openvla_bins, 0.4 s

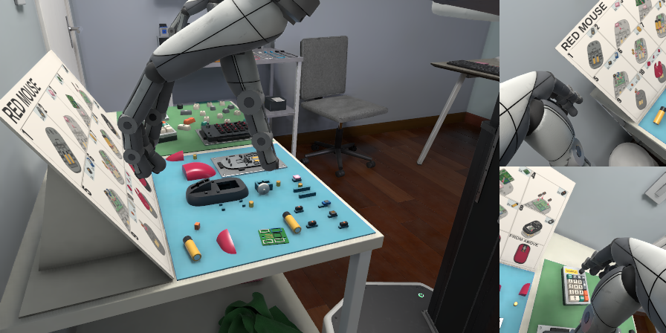R -109 -267 825, 0 90 44, -100 0 1, 104, tips 9 -10 133, 25 112 135, 7 113 135, -11 113 131. L -43 -12 346, 0 90 44, 100 1 -1, 98, tips 9 10 133, 23 -112 135, 6 -95 134, -12 -104 132. Base. Camera 363, 0 -90 -44

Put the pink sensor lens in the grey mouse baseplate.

128 128 128 128 128 128 255 128 128 128 128 128 128 128 128 128 128 128 128 128 128 128 128 128 128 179 128 128 128 125 128 128 129 147 94 129 160 84 128 128 128
